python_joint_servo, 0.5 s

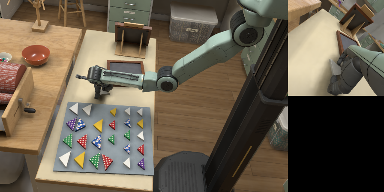R joints 5 33 55 -36 -96 102, 650 -169 4, 0 0 -100, -31 -95 0, 28, tips 22 24 129, 22 89 131, 8 52 89, -13 49 80. Torso joints 671. Base. Camera 514 1056 1169, -6 -73 -68, -99 -4 13
arm.servo_j([0.080, 0.574, 0.957, -0.626, -1.682, 1.784])
arm.gripper.move(0.028)
arm.move_thumb(0.022, 0.024, 0.129)
arm.move_index(0.022, 0.089, 0.131)
arm.move_middle(0.008, 0.052, 0.089)
arm.move_ring(-0.013, 0.049, 0.080)
torso.move(0.671)
base.move(0.000, 0.000, 0.000)

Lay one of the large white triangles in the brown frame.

arm.gripper.move(0.020)
arm.move_thumb(0.022, 0.028, 0.128)
arm.move_index(0.023, 0.083, 0.130)
arm.move_ring(-0.013, 0.049, 0.079)
